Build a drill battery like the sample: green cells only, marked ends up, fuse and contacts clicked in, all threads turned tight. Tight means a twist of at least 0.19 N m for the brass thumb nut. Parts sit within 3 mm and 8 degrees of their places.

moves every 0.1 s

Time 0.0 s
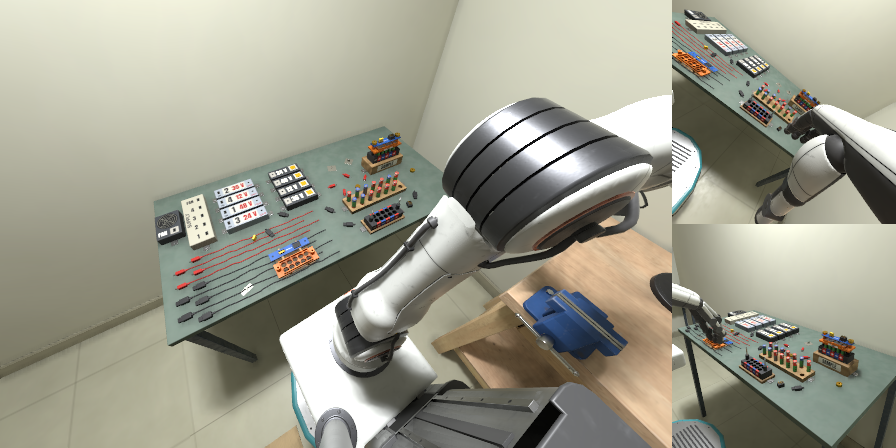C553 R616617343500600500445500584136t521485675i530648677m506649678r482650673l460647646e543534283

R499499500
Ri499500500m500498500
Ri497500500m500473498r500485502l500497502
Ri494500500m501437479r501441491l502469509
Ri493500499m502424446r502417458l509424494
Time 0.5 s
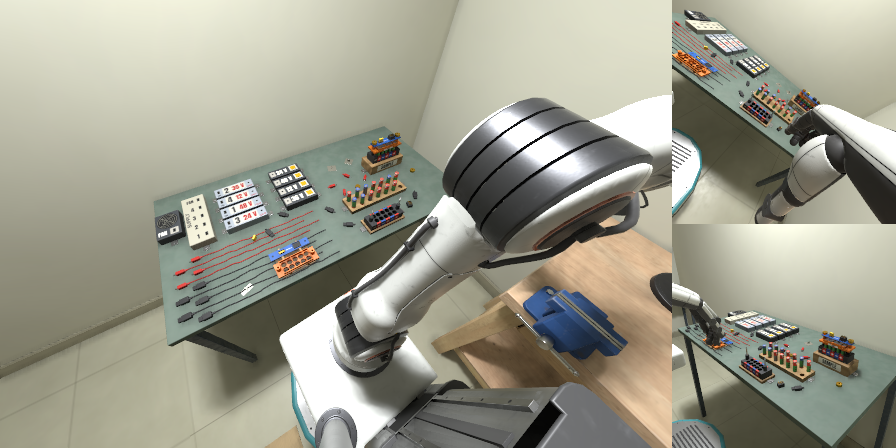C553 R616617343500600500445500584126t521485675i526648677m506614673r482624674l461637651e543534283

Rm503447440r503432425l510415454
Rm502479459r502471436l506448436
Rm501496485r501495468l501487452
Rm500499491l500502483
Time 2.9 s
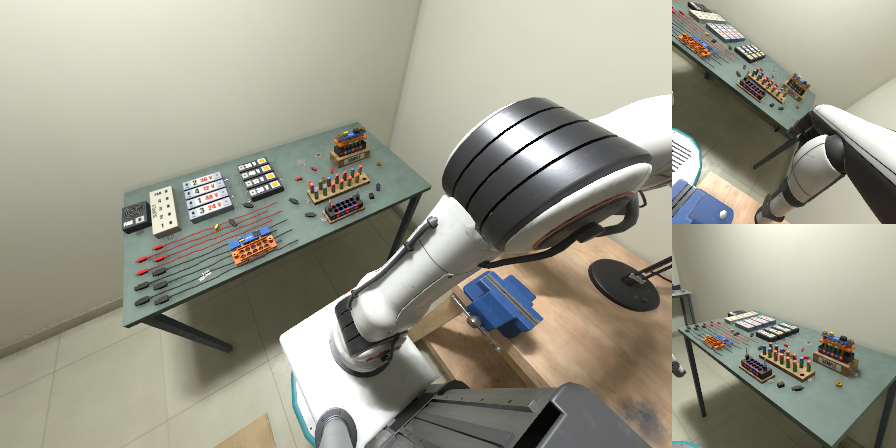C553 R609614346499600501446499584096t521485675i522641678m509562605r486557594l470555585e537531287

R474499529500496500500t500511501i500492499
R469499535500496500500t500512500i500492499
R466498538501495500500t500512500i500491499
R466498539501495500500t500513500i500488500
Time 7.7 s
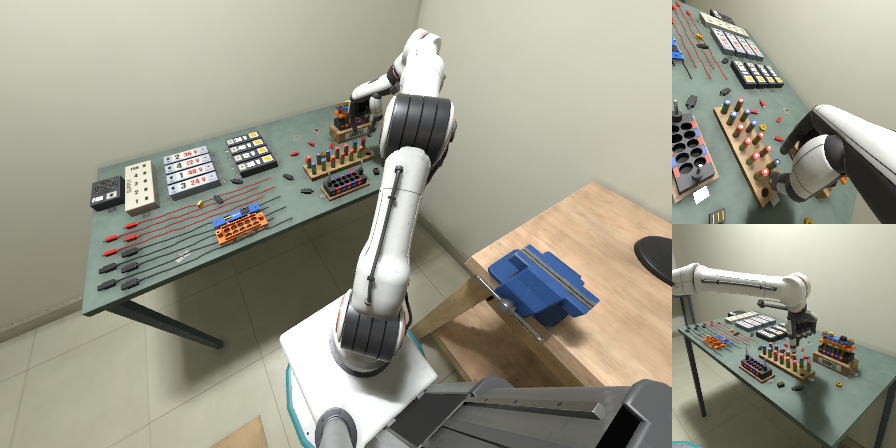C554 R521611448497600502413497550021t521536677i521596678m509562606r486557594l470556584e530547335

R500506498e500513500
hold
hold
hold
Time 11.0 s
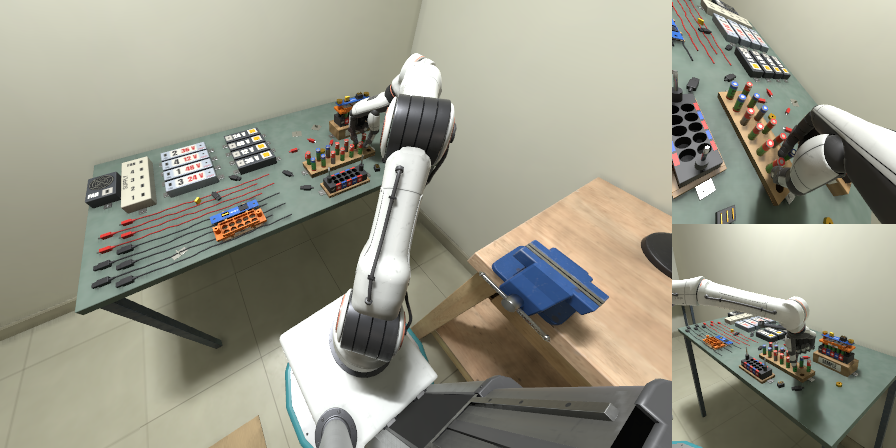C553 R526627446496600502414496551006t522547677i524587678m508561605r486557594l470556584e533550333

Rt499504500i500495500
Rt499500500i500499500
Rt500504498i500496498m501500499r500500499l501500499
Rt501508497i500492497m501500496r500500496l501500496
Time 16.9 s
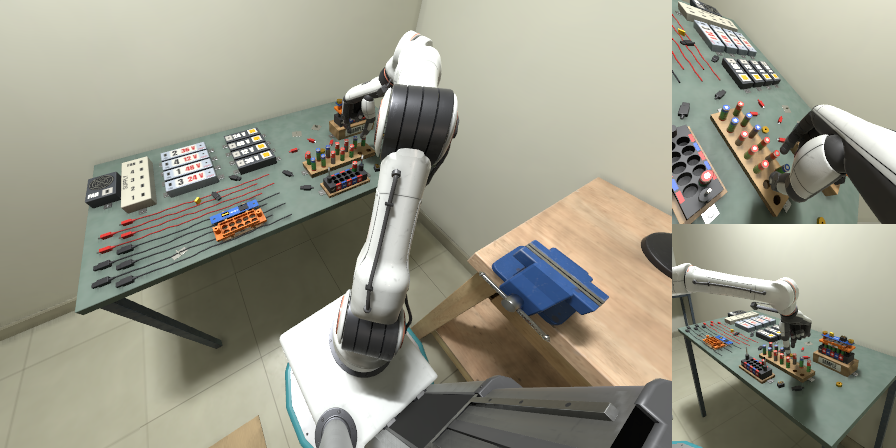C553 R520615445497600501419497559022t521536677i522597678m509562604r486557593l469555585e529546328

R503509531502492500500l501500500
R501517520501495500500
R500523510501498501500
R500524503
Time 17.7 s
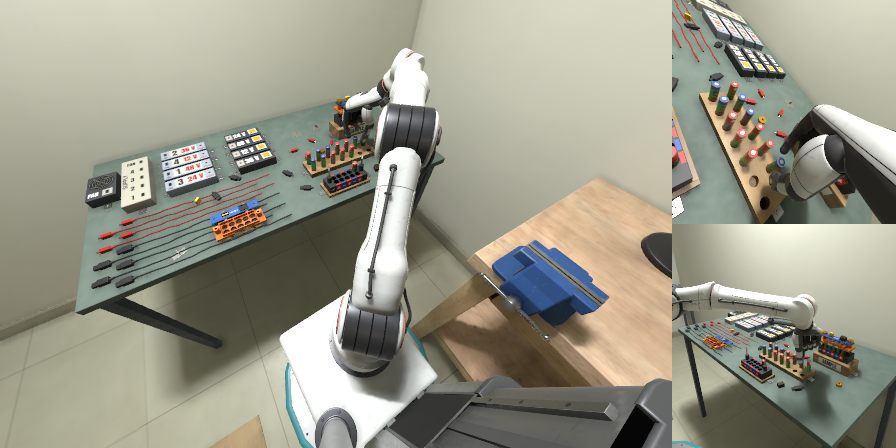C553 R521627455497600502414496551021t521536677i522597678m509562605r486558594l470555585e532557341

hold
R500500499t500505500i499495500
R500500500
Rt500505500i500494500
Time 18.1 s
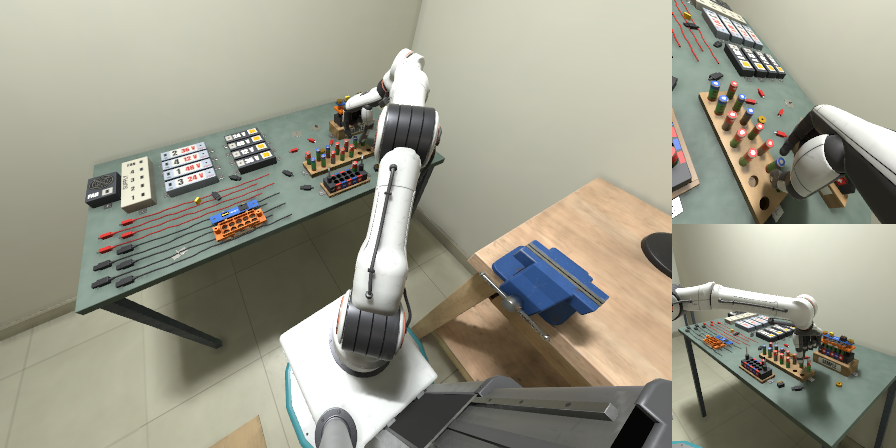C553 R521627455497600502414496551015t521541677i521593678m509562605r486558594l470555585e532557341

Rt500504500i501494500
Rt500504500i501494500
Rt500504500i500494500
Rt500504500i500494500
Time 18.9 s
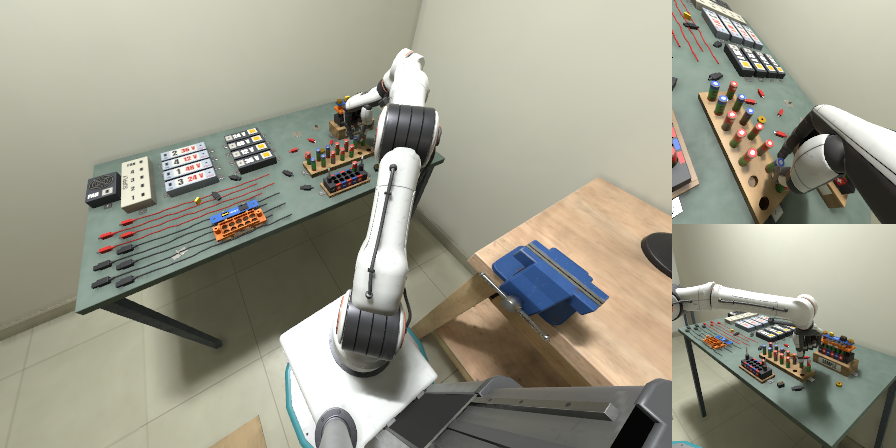C553 R521627455497600502414496551004t521547677i522582678m509562605r486558594l470555584e532557341

R499497498t501510497i502489496r500500496l501500496
R499486498i501491497m500500495r500500496l501501496
R499473497t501511497i501490497m500500495r500500496l501501496
R499462490r499500496
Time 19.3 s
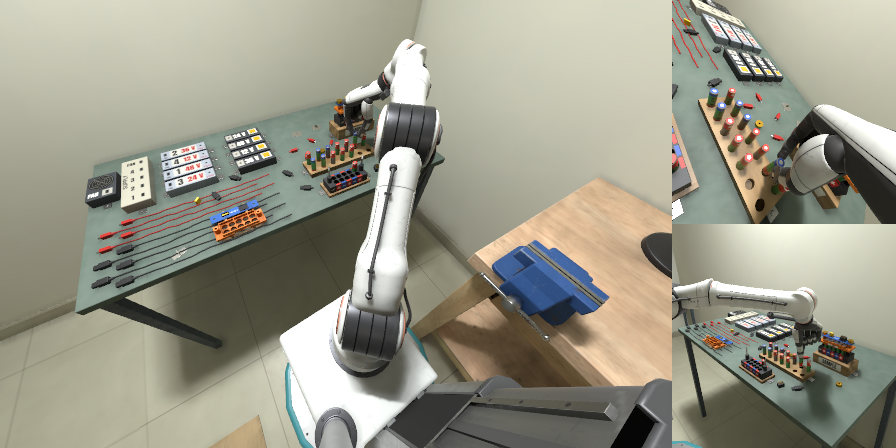C553 R521620455497600502414496551003t521547676i523582678m509562599r486558588l470557579e532556340

R497458480m500500496r499500496l500501497
R494462466m500500496r500501496l500501497
R493472455
R492479450m500500496r500501496l500501497
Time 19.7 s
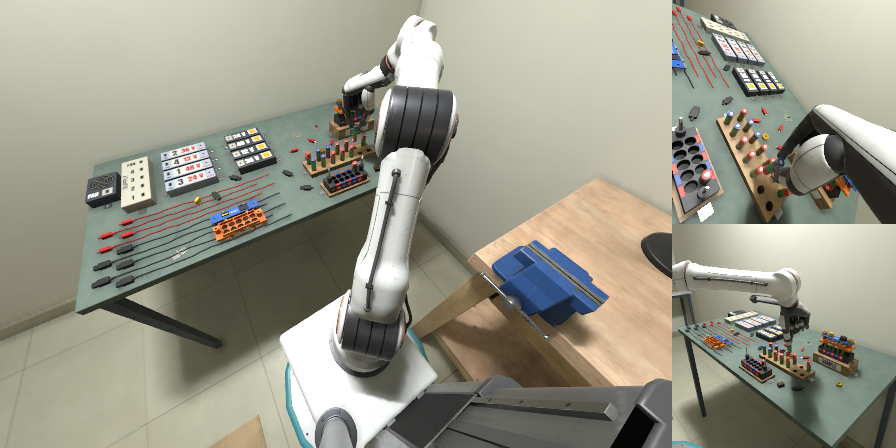C553 R519606439497600503414496552003t521547676i523581678m509562594r486558584l470558576e529544327

R491481449
R491482448m500500496r499501497l500501497
R492485450
R493497457m500501497r500502498
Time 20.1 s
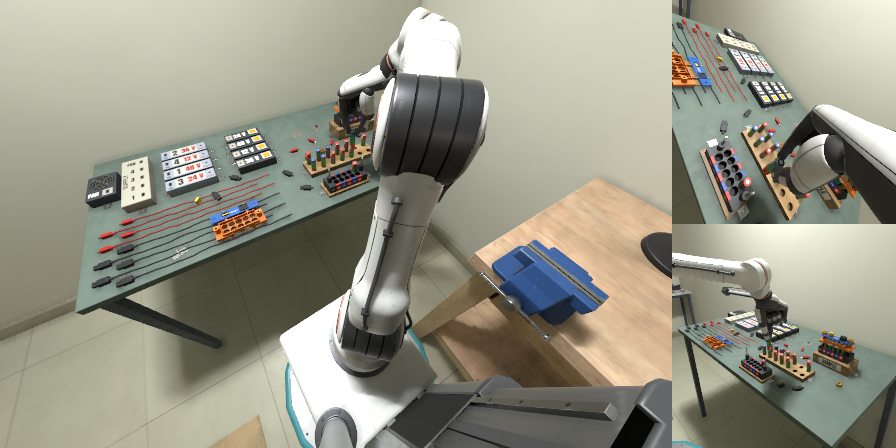C553 R515599419497600504414495552004t521547676i523582678m509563590r486559580l469559572e524533306

R495511467
R497527480
R499538490
R499537496
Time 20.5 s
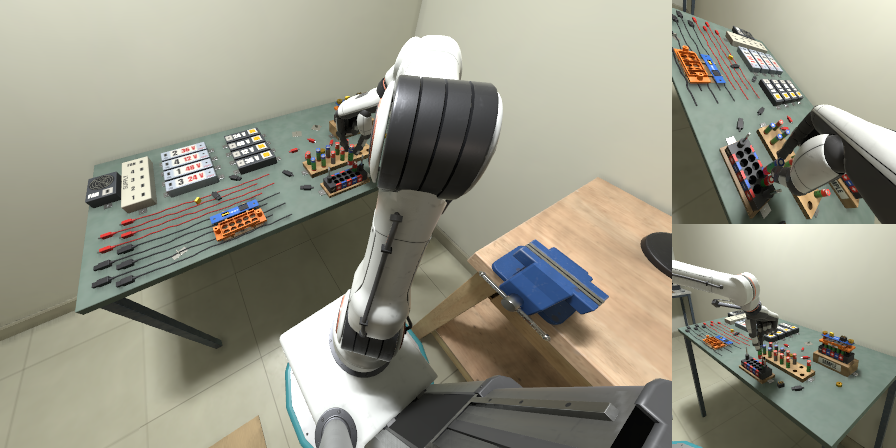C553 R514612411497600503414496551004t521547676i523582678m510564589r486560579l469559572e522531298

R500527499
R500513499
hold
hold
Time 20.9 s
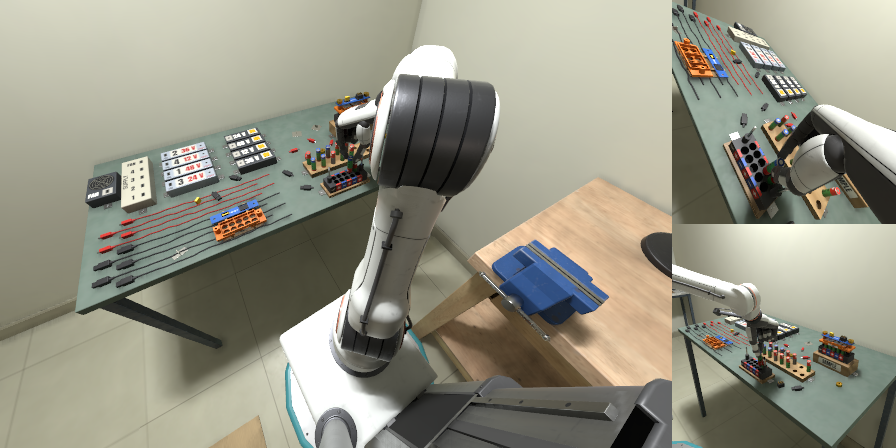C553 R514617411497600502414496551004t521547676i523582678m510564589r486560579l469559572e523531299

R500499500
hold
R500500501
R499501502
R499503502
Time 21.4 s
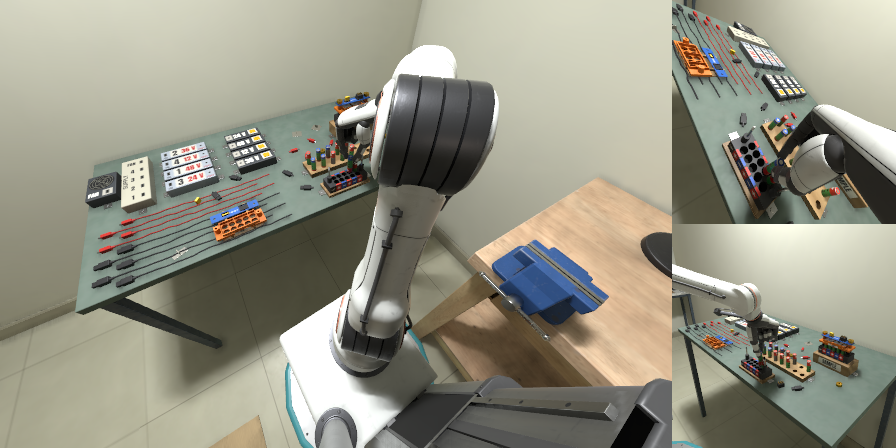C553 R513618412497600502414496551004t521547676i523582678m510564589r486560579l469559572e523532300

R500504500
R500505499
R500505499
R500504499
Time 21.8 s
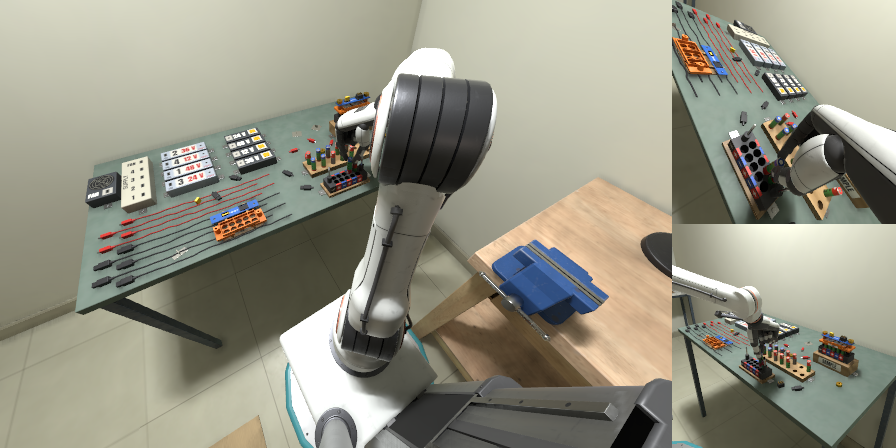C553 R513620412497600502414496551004t521547676i523582678m510564589r486560579l469559572e523532301

R500504499
R500504499t502510497i501491497r499501500
R500505499
R500505499
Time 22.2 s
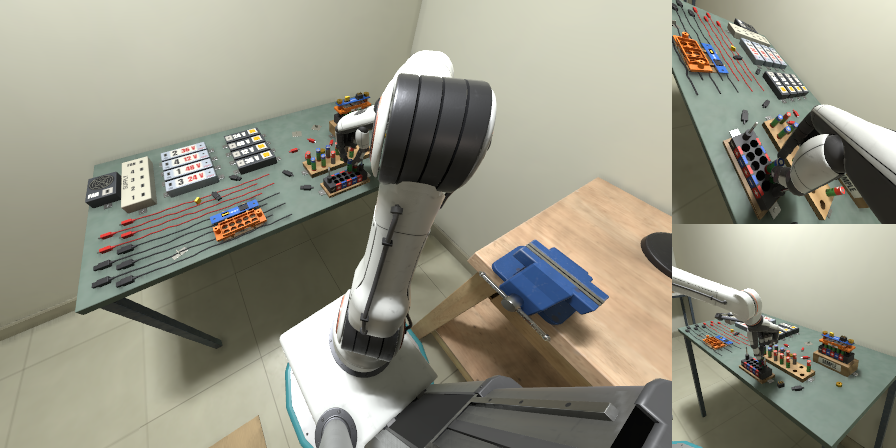C553 R513622412497600502414496551004t521547676i522582678m510564589r486561579l469559572e523532301

R500504499
R500504499
R500504499
R500504500
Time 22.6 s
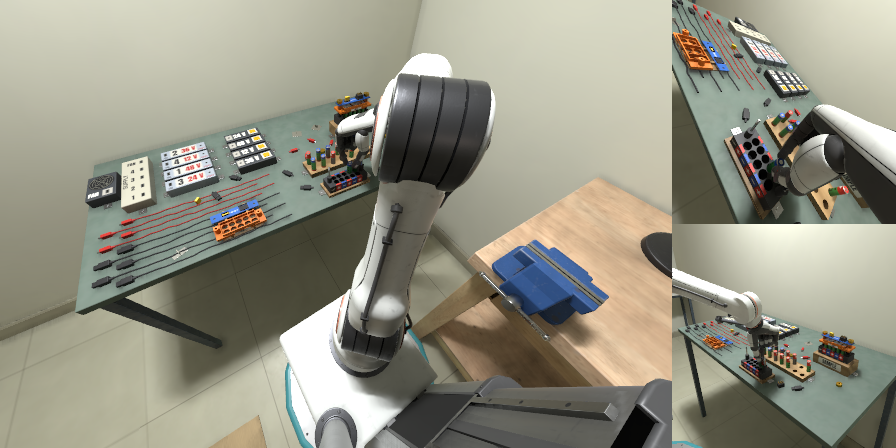C553 R513625412497600502414496551004t522547676i522582678m510564589r485561579l469559572e523532302

R500504500
hold
hold
hold
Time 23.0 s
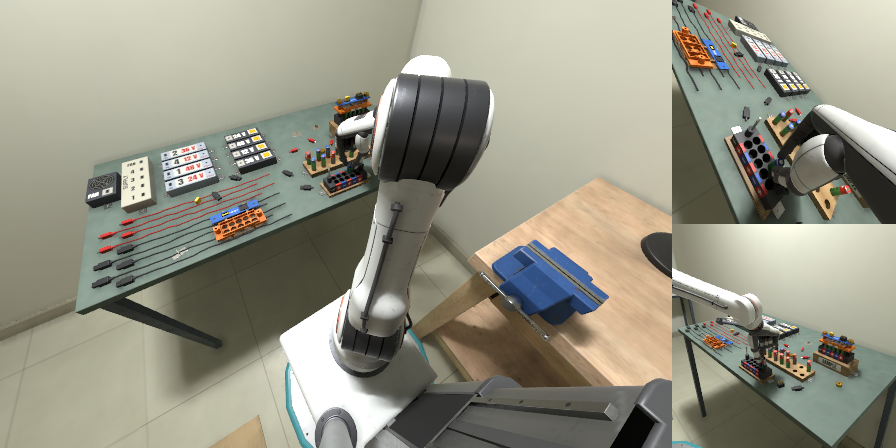C553 R513626412497600502414496551004t522547676i522582678m510564589r485561579l469559572e523532302

Rt501505499i501495499
Rt499500500i500499500
R500498499t500499500i500501500
R500496499t500498500i500501500
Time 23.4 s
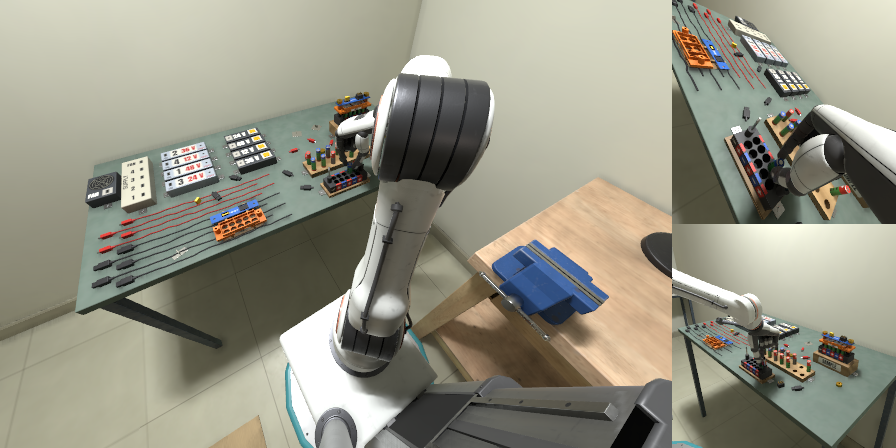C553 R513626412497600502414496551006t521546677i522583679m510564589r485561579l469559572e523532302

R500487499i500502500
R500477499t500498500i499503500
R500469500t500492500i499510500m500499506r500498505l501498504
R501468502t500491500i499512499l500498505
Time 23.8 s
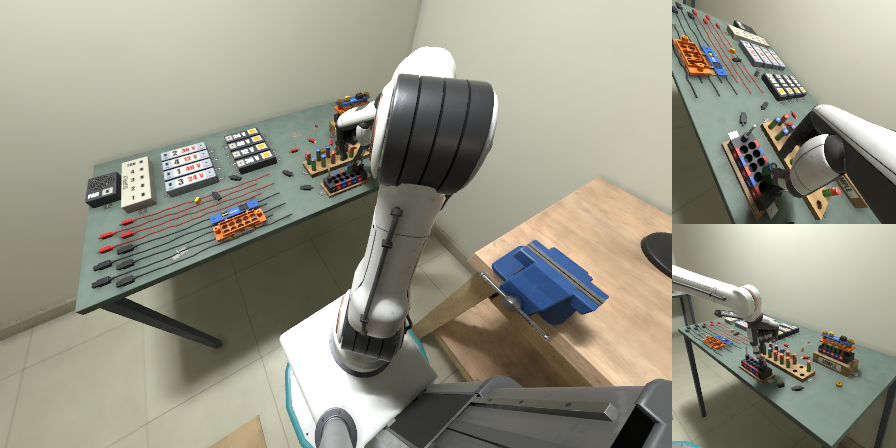C553 R513617412497600503414496551012t521542677i522587679m510563590r486560581l469559573e523531300

R503478509t500494500m499499511r501496506l501498508
R506491518r500498507l501499506
R510502530m499501505r500499506l500500504
R514506539m500500503r500501505l500500502
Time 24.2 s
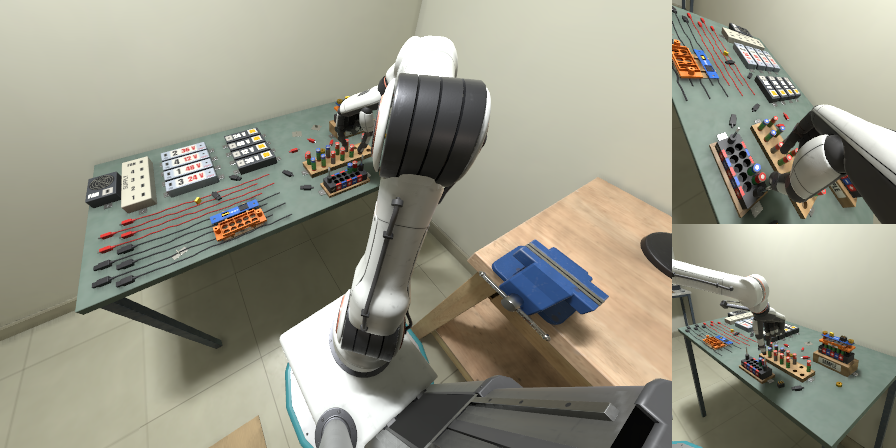C553 R515611418497600502414496551022t521536677i522597678m509562600r486557589l469556581e525534307

R516509544m500500503r500500503l500500502
R516509547m500500503r500500503
R516509548m500500503l501499502
R516509547
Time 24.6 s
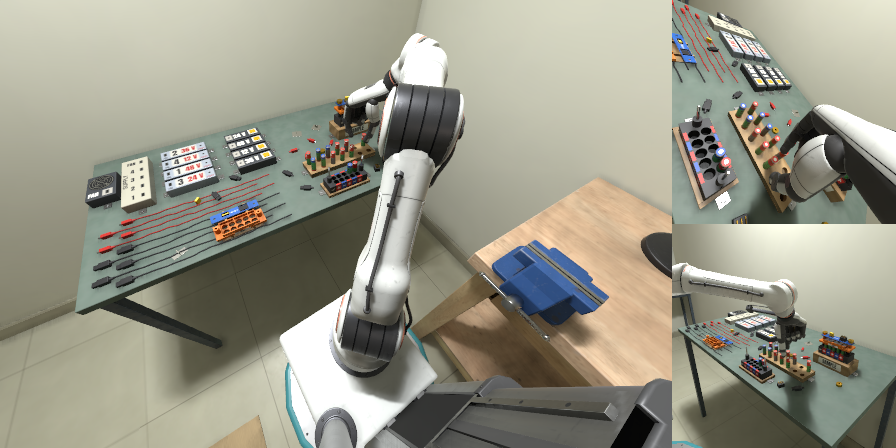C553 R523615439497600501414497551022t521536677i522597678m509562604r486557594l469556584e530545327

R515508545
R514508541
R511510533
R508514523
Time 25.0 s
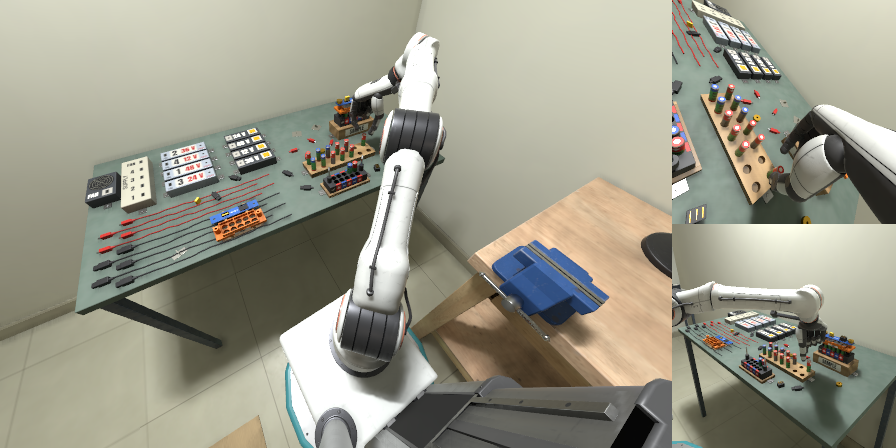C553 R529620457497600501414497551022t521536677i522597678m509561605r486557594l470555584e536562344

R504517511
R501518503
R499512499
R499503499
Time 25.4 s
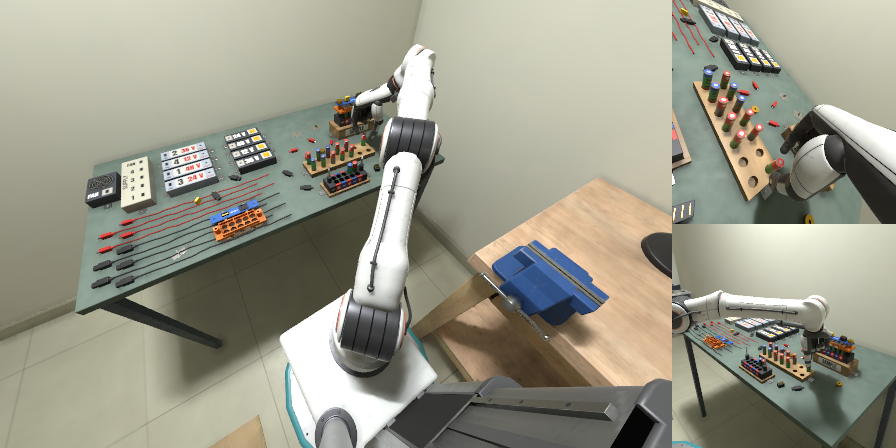C553 R530627460497600502414496551022t521536677i522597678m509561605r486557594l470555584e537566347

hold
hold
R500500499t500502500
Rt500505500i499497500
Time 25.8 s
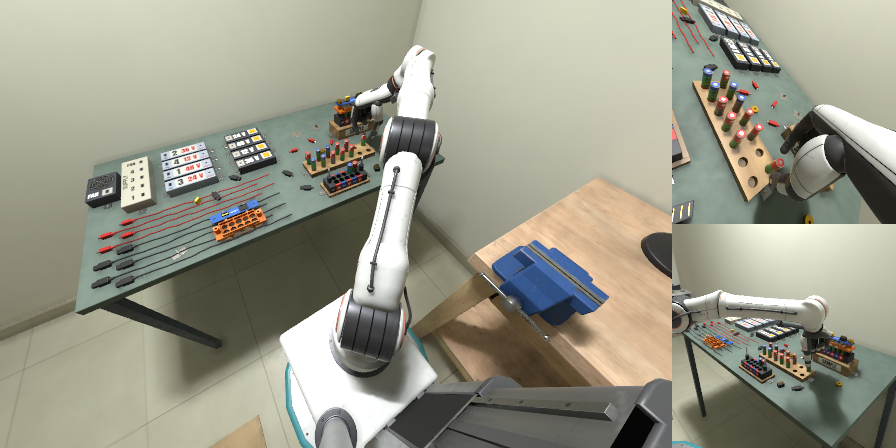C553 R530627460497600502414496551022t521537677i522597678m509561605r486557594l470555584e537566347

Ri500497500
R500499498t500504500i500496500
Rt500504500i500496500
Rt500504500i500496500
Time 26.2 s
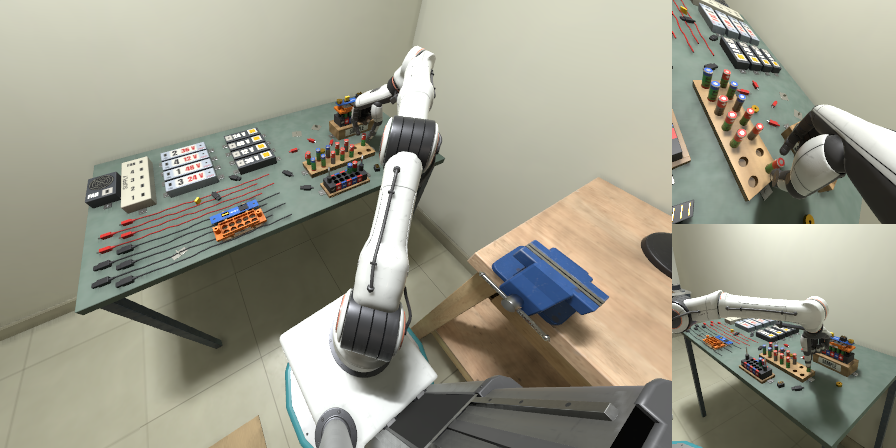C553 R530627460497600502414496551014t521542677i522593678m509561605r486557594l470555584e537566347

Rt500504500i500496500
Rt500504500i500496500
Rt500504500i500496500
Rt500504500i500495500
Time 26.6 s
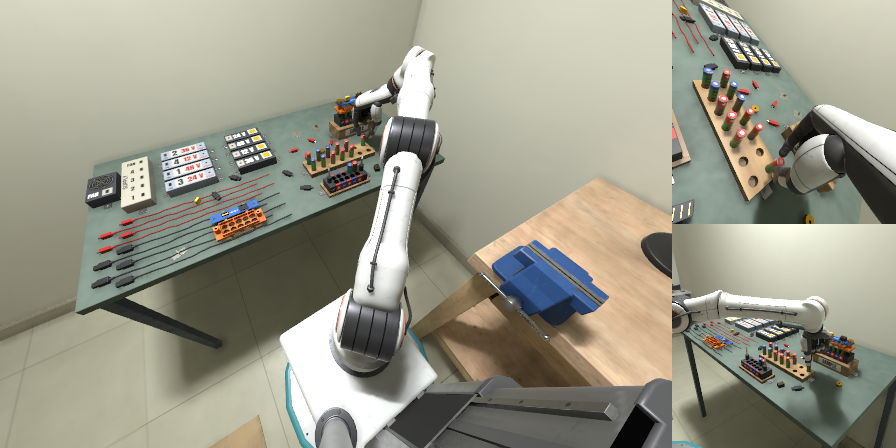C553 R530627460497600502414496551008t521547677i522589678m509562605r486557594l470555584e537566347

Rt500504500i500495500
Rt500504500i501495500
Rt500502499i500498499
R500497499t501505498i501495498m500500498r500500498l500500498
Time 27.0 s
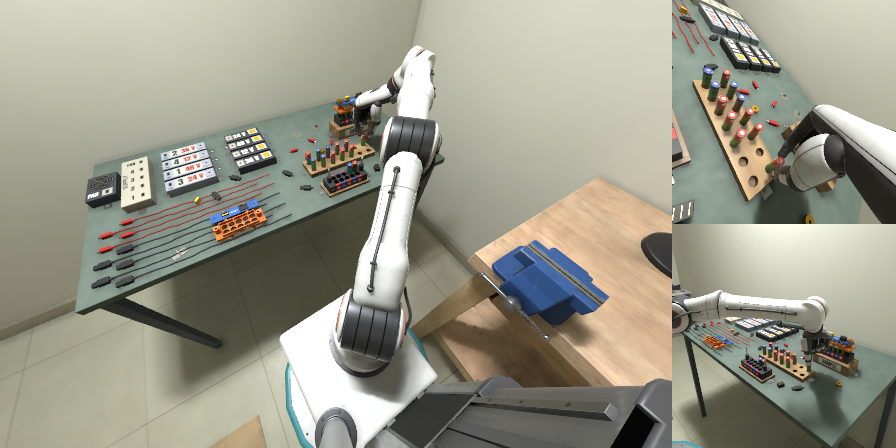C553 R530627460497600502414496551003t522549677i522585678m509562605r486557594l470555584e537566347

R500487498t501509497i501492497m500499495r500500496l501500496
R498474495t501510497i501491497r500500496l501501496
R494464485m500500495r500500496l501501496
R489464474i501492498m500500495r500500496l501501496
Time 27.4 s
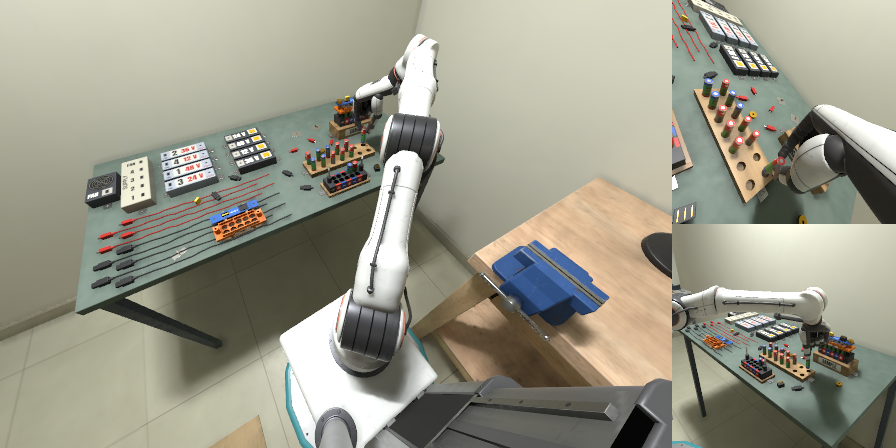C553 R529618458497600502414496551002t522550676i522584678m509561600r486557589l470556580e536562344

R485469464r500500496
R482476457m500500496r500501496l500501497
R481481454m500500496r500501496l500501497
R481482453
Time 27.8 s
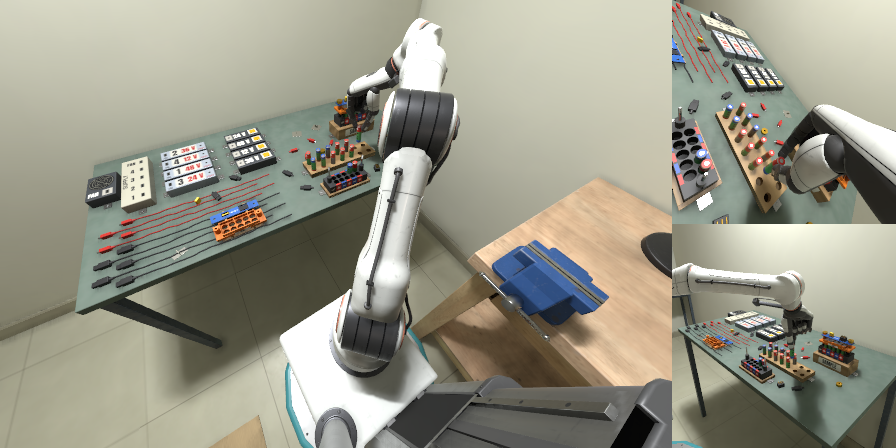C553 R522608441497600503414496552002t522550676i522585678m509562595r486557584l470558575e530544326

R481482453m500500496r499501497l500501497
R481482452
R482483454m500501497r499502498l500501498
R482486456
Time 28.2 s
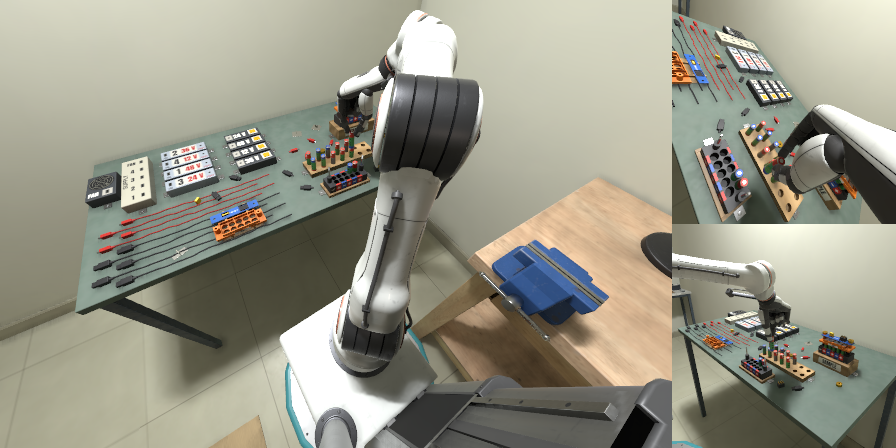C553 R514601421497600504414496552002t522550676i522585678m509562591r486558581l469559573e524533306

R485498463m500502498r500502499
R488512471
R493528483r500502499
R497537493
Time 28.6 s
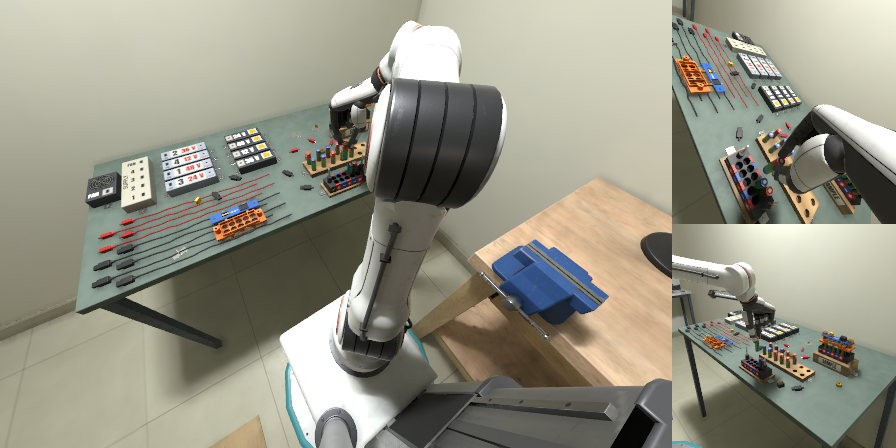C553 R509603409497600503414496552003t522550676i522585678m509564589r486560580l469559572e521530294

R500535498
R500525499
R500512499
R500504499
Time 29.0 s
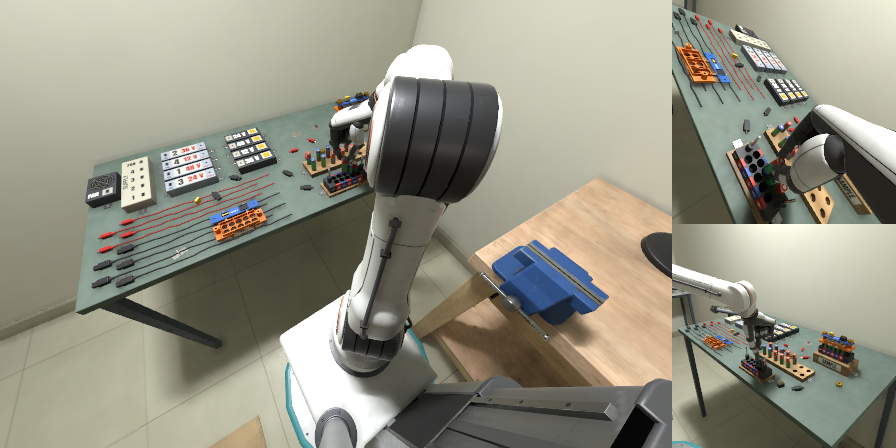C553 R509617408497600502414496551003t522550676i522585678m509564589r486561580l469559572e521530296

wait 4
R500499500
hold
hold
hold
R500500500
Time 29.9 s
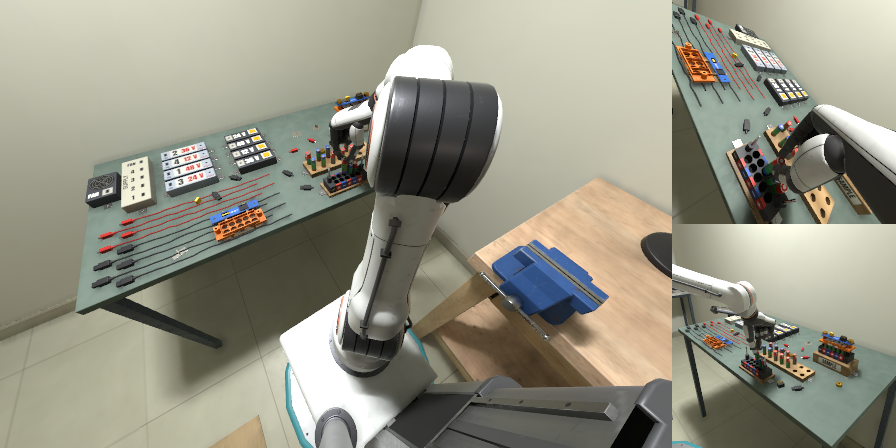C553 R509617408497600502414496551003t522550676i522585678m509564589r486561580l469559572e521530296

R500502501
R500504501
R500504500
R500504499
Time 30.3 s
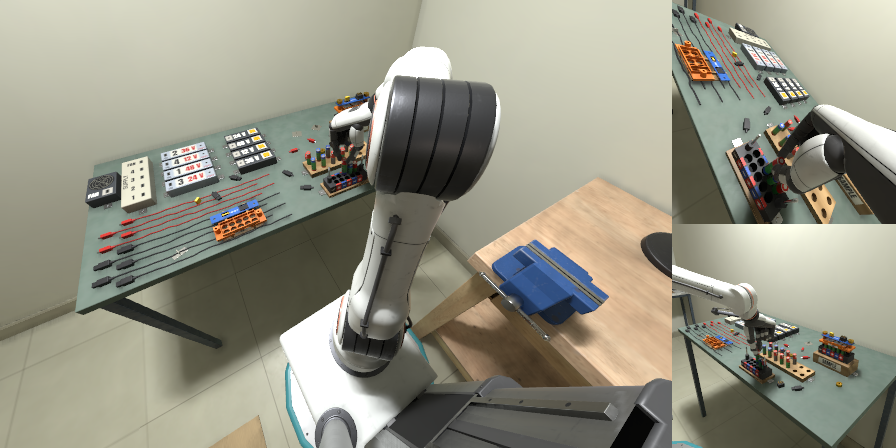C553 R509619409497600502414496551003t522550676i522585678m509564589r486561580l469559572e521531297

R500504499
R500504499
R500504499
R500504499
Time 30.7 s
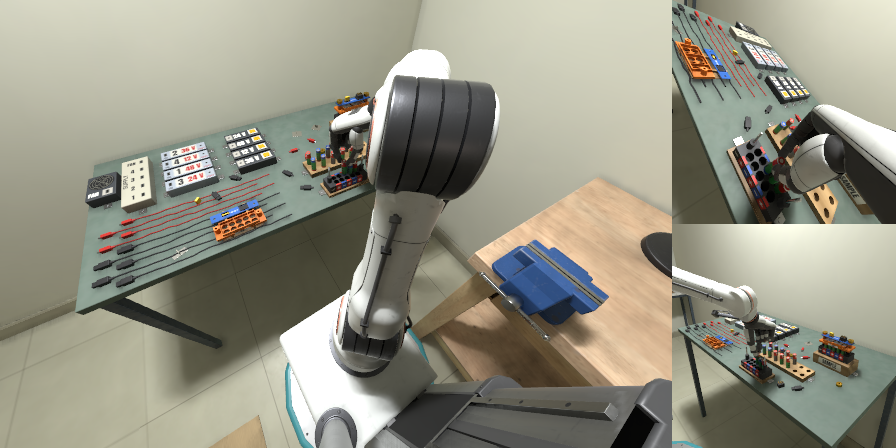C553 R509621409497600502414496551003t522550676i522585678m509564589r486561580l469559572e522531298

R500504500
R500504500
R500505499
R500505499
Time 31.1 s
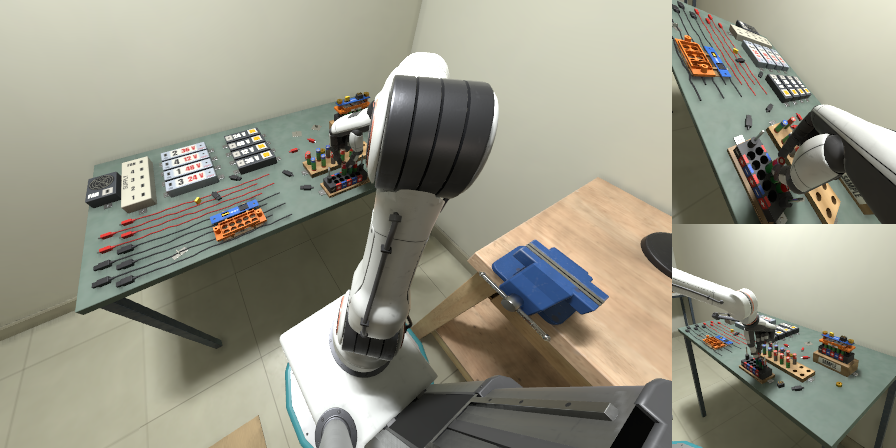C553 R509623409497600502414496551003t522550676i522585678m509564589r486561580l469559572e522531298

R500504499
R500504499
R500504499
R500503499
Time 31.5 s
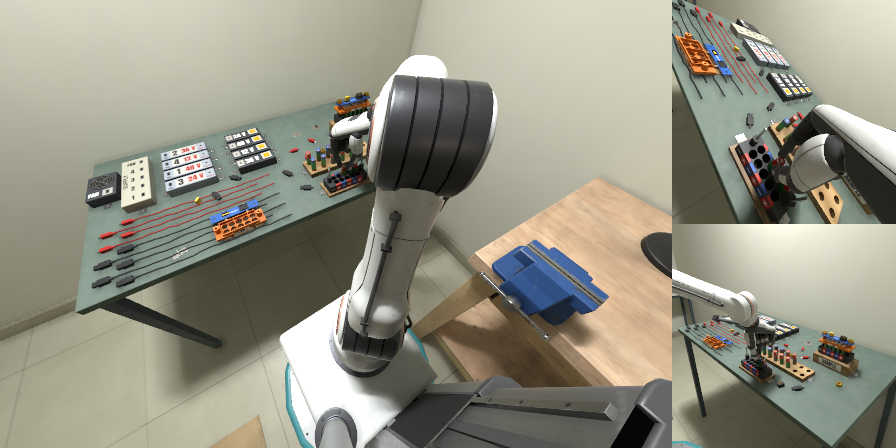C553 R509625409497600502414496551003t522550676i522585678m509564589r486561580l469559572e522531299

hold
R500500500
hold
hold
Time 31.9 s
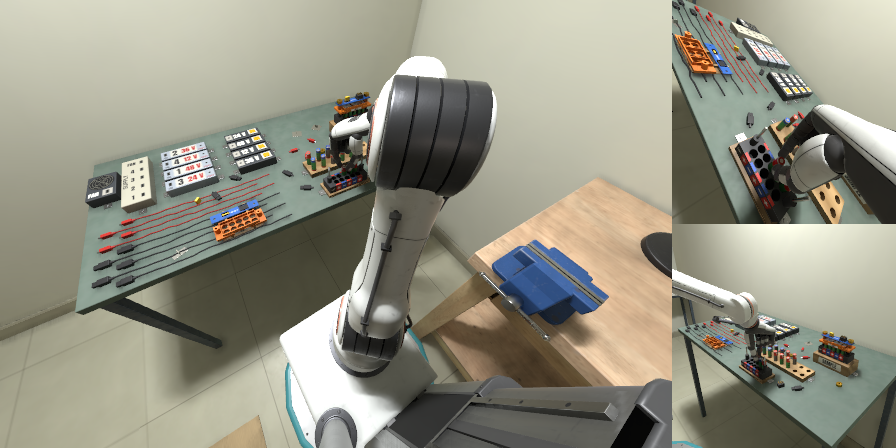C553 R509626409497600502414496551003t522550676i522585678m509564589r486561580l469559572e522531299

hold
hold
Rt501504499i501496499
R500498499t501500500i500499500
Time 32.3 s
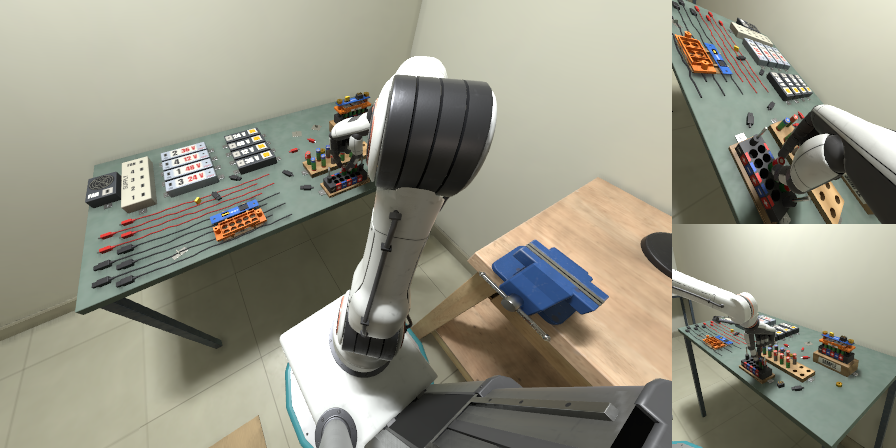C553 R509626409497600502414496551003t522550676i522585678m509564589r486561580l469559572e522531299

Rt500499500i500501500
R500497499t500499500i500502500
R500488499t500498500i500502500
R499478501t500497500i500503500
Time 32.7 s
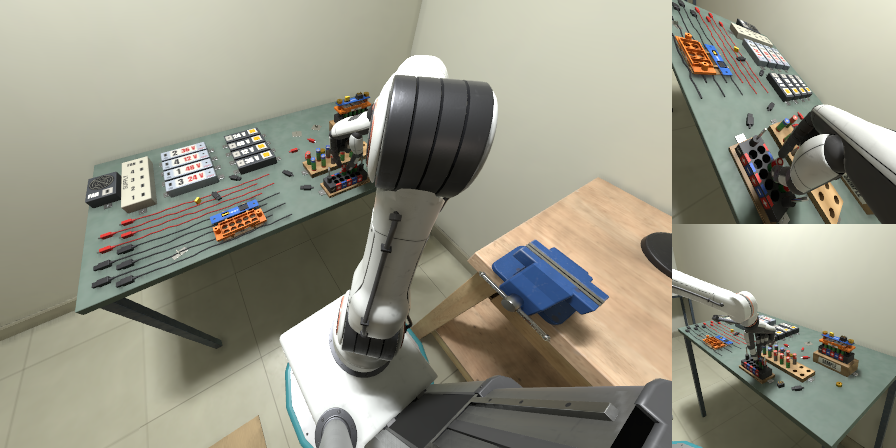C553 R509624409497600502414496551006t522548676i522587678m509564589r486561580l469559572e522531298

R493478506t500491500i499508500m500498506r500497504l500498505
R485486512t500490500i499508500m500499506r500496505
R475493521i499506500m499499511r500496506l501498508
R468497527m499500506r500499508l501499506
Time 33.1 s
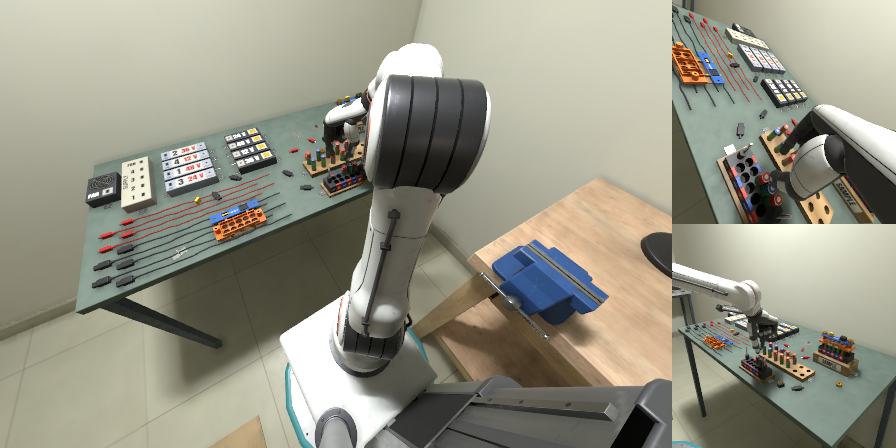C553 R503617414497600502414496551020t522538677i522596678m509562596r486557585l469557578e521532301

R466499528m500501505l500500504
R469501525t500499500m500500503r500501505l500500502
R480509517m500500503r500500503l501500502
R490519508m500500503
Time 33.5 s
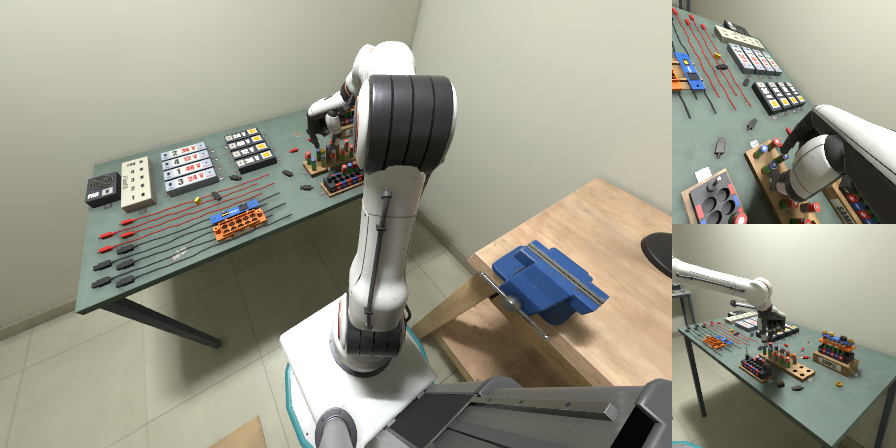C553 R490618425498600501414497551021t522537676i521597678m509562602r486557592l469556583e519535311

R497523502m500500503l501499502
R500522499m500500503r500500501
R501513499
hold
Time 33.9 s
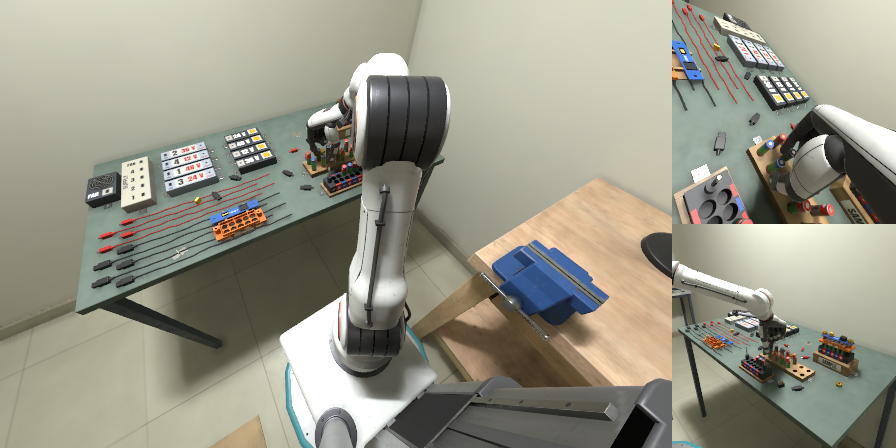C553 R490627426497600502414496551022t522537676i521597678m509562605r486557594l470555584e519536313

R500499499
hold
Rt500502500i500496500
Rt500504500i500494500
R501500499t500504500i500494500
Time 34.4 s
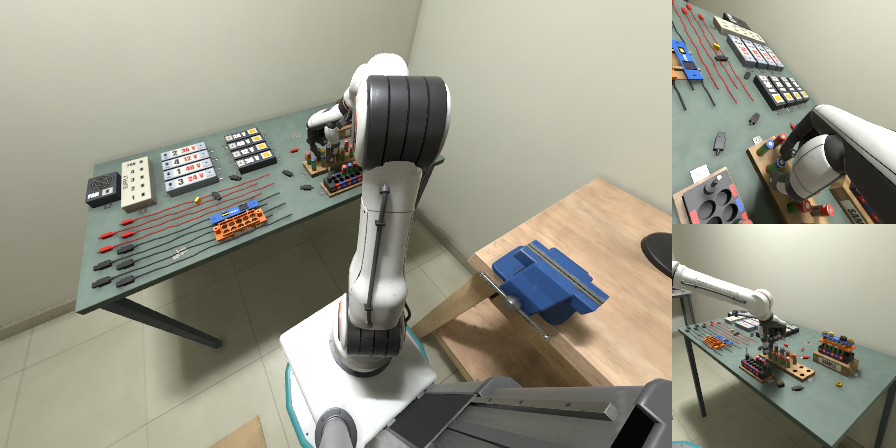C553 R490627426497600502414496551020t522538676i522595678m509562605r486557594l470555585e519536313

Rt499504500i500494500
Rt499503500i500494500
Rt500504500i501494500
Rt500504500i501493500
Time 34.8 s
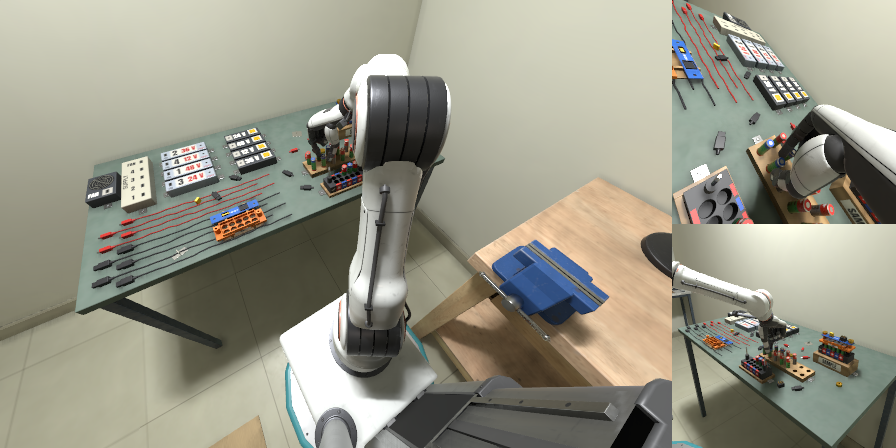C553 R490627426497600502414496551011t521542676i522587679m509562605r486557594l470555585e519536313

Rt500504500i501494500
Rt500504500i501494499
Rt500501500i500497499
Rt501504499i501494498m500500498r500500498l500500499
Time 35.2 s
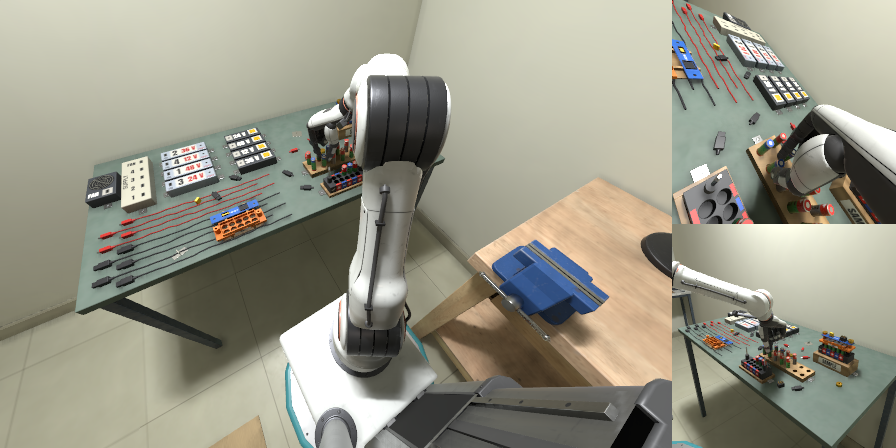C553 R490627426497600502414496551005t521545677i523582679m509562605r486557594l470555585e519536313

Rt501508497i501491497m500499495r500500496l501500496
R500497499t501510497i502490497r500500496
R501486498t501510497i502490497m500500495r500500496l501501496
R503475496m500500495r500500496l501501496
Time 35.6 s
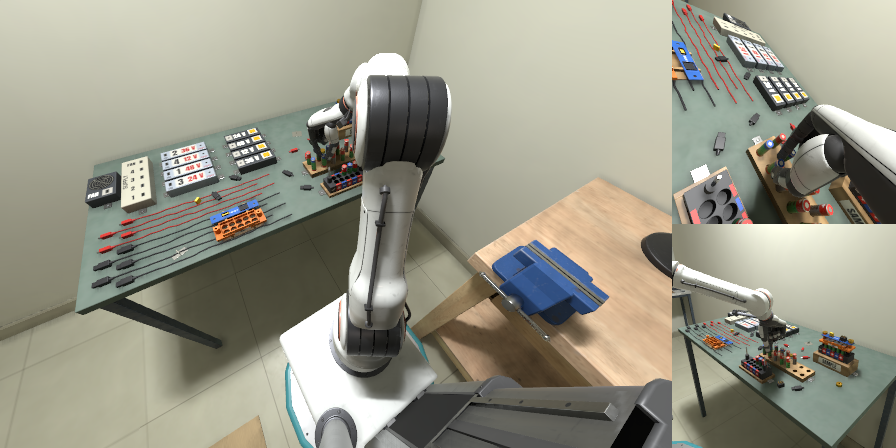C553 R490625426497600502414496551004t521546676i523581678m509562600r486557589l470556580e519536312

R510472486i501490497r500500496
R517477475m500500496r500501496l500501497
R524487466m500500496r499501496l500501497
R527497462
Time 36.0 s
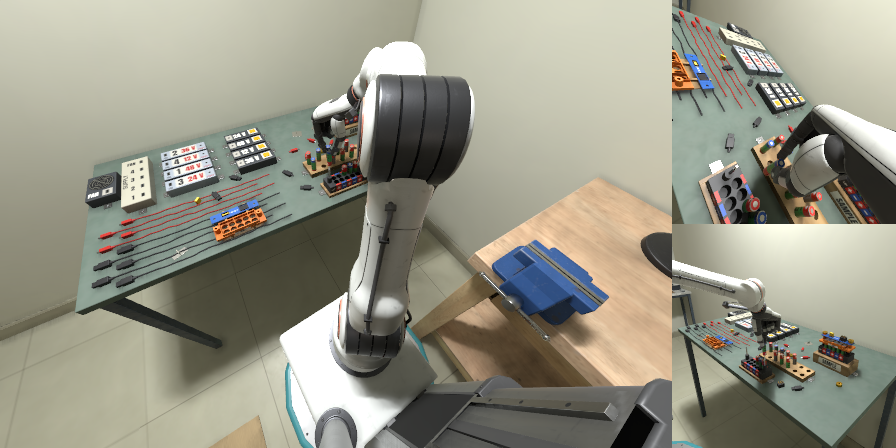C553 R496616416497600503414496551004t521546676i523581678m509562594r486557584l470557576e520532302

R524502467m500500496r499501497l500501497
R517502476
R509501487m500501497r500502498l500501498
hold
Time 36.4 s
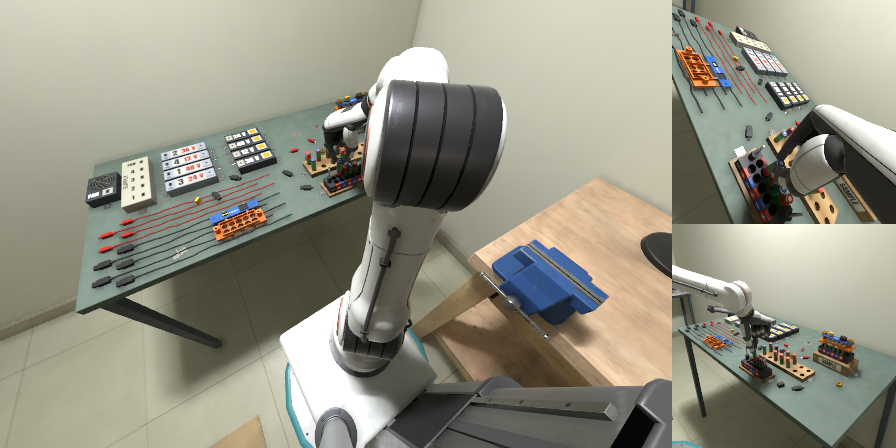C553 R504617406496600503414495552004t521546676i523580678m509562590r486558581l469558573e520530293

Rm500502499r500502498l500501499
R500500500
hold
R499501500
